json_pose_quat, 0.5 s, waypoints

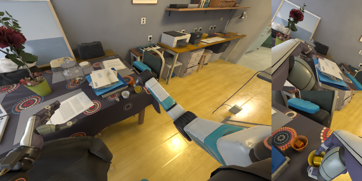R 640 -248 93, 41 42 -81, 47 -86 -21, 13, tips 15 26 122, 15 74 123, 7 34 77, -8 29 72, -17 30 61. L 418 159 253, 57 -76 -30, -82 -50 -28, 93, tips 15 10 122, 21 -103 119, 4 -105 123, -13 -106 119, -28 -101 98. Camera 121 -31 569, 67 -27 -69, -38 -93 0
{"right": {"position": [0.640, -0.248, 0.093], "rotation": [0.169, -0.928, -0.206, -0.259], "gripper": 0.013, "thumb": [0.015, 0.026, 0.122], "index": [0.015, 0.074, 0.123], "middle": [0.007, 0.034, 0.077], "ring": [-0.008, 0.029, 0.072], "little": [-0.017, 0.030, 0.061]}, "left": {"position": [0.418, 0.159, 0.253], "rotation": [0.184, 0.661, -0.462, 0.562], "gripper": 0.093, "thumb": [0.015, 0.010, 0.122], "index": [0.021, -0.103, 0.119], "middle": [0.004, -0.105, 0.123], "ring": [-0.013, -0.106, 0.119], "little": [-0.028, -0.101, 0.098]}}

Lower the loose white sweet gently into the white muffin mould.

{"right": {"position": [0.552, -0.107, 0.086], "rotation": [0.065, -0.901, -0.157, -0.398], "gripper": 0.016, "thumb": [0.015, 0.024, 0.122], "index": [0.015, 0.072, 0.123], "middle": [0.006, 0.036, 0.087], "ring": [-0.009, 0.031, 0.077], "little": [-0.018, 0.032, 0.070]}}
